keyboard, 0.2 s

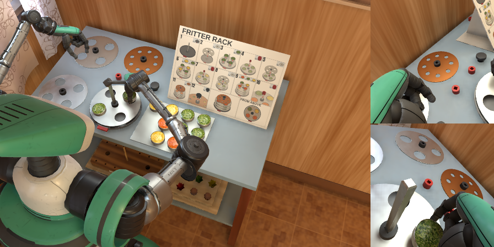R -235 1157 932, -16 99 -4, -17 1 99, 32, tips 15 14 124, 16 77 125, 6 45 63, -10 42 56, -22 41 52. L -425 1060 1067, 25 91 -31, -77 0 -63, 20, tips 15 -22 124, 15 -71 126, 6 -44 75, -10 -40 67, -21 -39 60. Base. Camera 1213, -1 83 56, 100 1 0

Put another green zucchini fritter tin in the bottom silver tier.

R> x15
